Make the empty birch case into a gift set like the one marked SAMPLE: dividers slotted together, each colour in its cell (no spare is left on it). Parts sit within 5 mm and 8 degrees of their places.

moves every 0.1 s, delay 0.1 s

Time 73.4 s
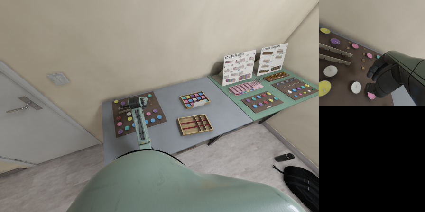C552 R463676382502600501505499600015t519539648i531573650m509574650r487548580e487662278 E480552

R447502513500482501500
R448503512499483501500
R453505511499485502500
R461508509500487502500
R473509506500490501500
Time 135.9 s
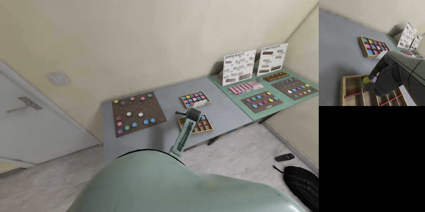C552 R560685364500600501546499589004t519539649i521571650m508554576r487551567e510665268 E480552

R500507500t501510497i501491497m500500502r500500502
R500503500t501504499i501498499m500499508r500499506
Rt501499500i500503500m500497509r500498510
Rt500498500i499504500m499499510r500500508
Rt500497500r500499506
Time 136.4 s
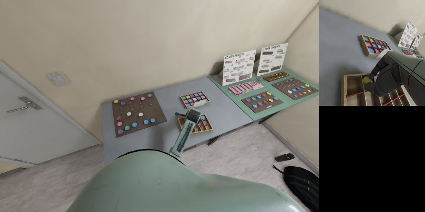C552 R560688364501600501546499589003t520540649i521573650m509552584r487549575e510665267 E480552

R499501500i499504500m499502504r500499503
Rt500496500m500501503
R500499500
R500495500t499495500i499504501
R498489502
R496483504501499500500t499495500i500503500
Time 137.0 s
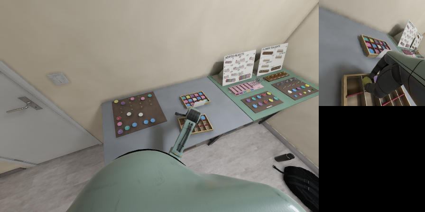C552 R560687364501600501546499589008t520537648i521576650m508553590r487548579e510665267 E480552

R488483510500498500500t500499500i500501500
R478486518500497500500
R469490526500497500500
R464493531500496500500
R461495533500495500500
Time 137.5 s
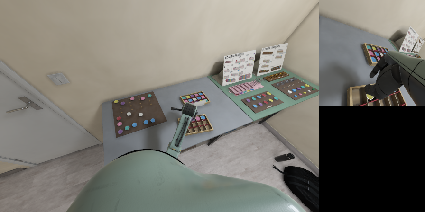C552 R550679372501600502543498590012t519534648i521578650m508553590r487548579e509663273 E480552

R461497533500496500500
R461499533500496500500
R461500533501496500500
R461500533501496500500
R461500533501495500500
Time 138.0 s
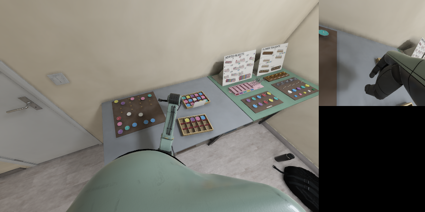C552 R529678390501600501535499594012t519534648i521578650m508553590r487548579e505660285 E480552

R461499533501495500500
R461499533501496501500
R461500533501496501500
R461500533501496500500
R461500533501496500500
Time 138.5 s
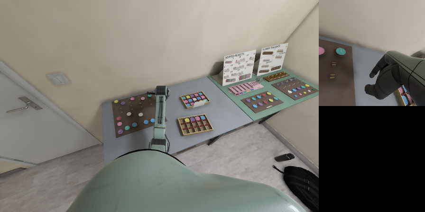C552 R507678409501600501527499596012t519534648i521578650m508553590r487548579e499653298 E480552

R461501533501496500500
R463502532501495500500
R464503531501496501500
R469505527501497501500
R475507521501497500500
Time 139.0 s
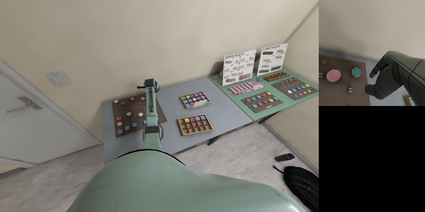C552 R485679427501600501519499598012t519534648i521578650m508553590r487548579e491642312 E480552

R484508514
R492508507502499501500
R498506503501499501500
hold
R501500500501500500500
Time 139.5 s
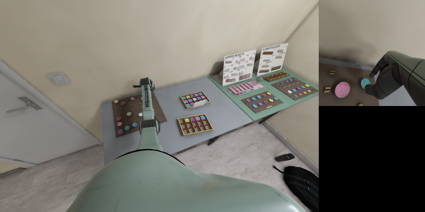C552 R477683434501600501516499599012t519534648i521578650m508553590r487548579e487637318 E480552

hold
hold
R500504501
R501510501
R501512500
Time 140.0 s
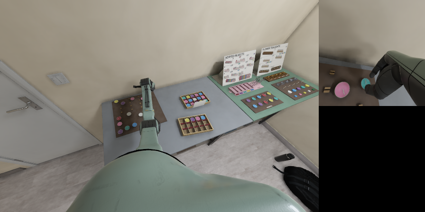C552 R477684434501600502516498599012t519534648i521578650m508553590r487548579e487637317 E480552

R500510500
R500506500
hold
hold
Rt500503500i500497500
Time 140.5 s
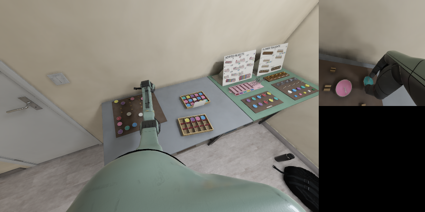C552 R478688434501600502516498599012t519534648i521578650m508553590r487548579e488637317 E480552

Rt500505500i500494500
hold
Rt500504500i501494500
Rt500504500i500498499
Rt500504500
Rt501502499i501495499m500500499
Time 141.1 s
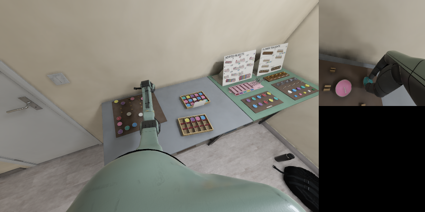C552 R478688434501600502516498599004t519539649i521573650m508553590r487548579e488637317 E480552

Rt501505498i502491498m500500497r500500498
Rt501509497i502487497m500499496r500500496
Rm500500496
Rt501509498i501490497m500500496r500500496
Rt501505499i501494498m500500496r500500497
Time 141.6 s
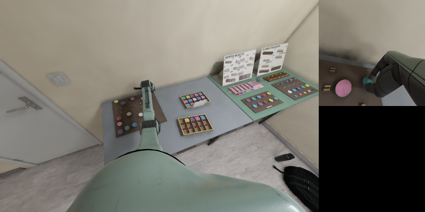C552 R478688434501600502516498599004t519538649i521571651m508553585r487549575e488637317 E480552

Ri501495498m500500496r500500497
Rm500500496r500501497
Rt501505499
Rm500500499
hold
R500499500
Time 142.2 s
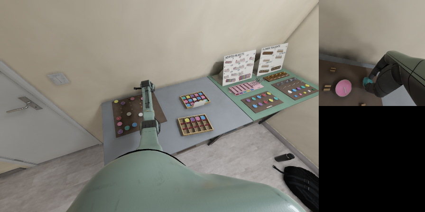C552 R478688434501600502516498599005t519538649i522571650m508553580r487550571e488637317 E480552

R500493500
R501487499
R504482496500501500500
R510482489500502501500
R520486480500503501500r500500501
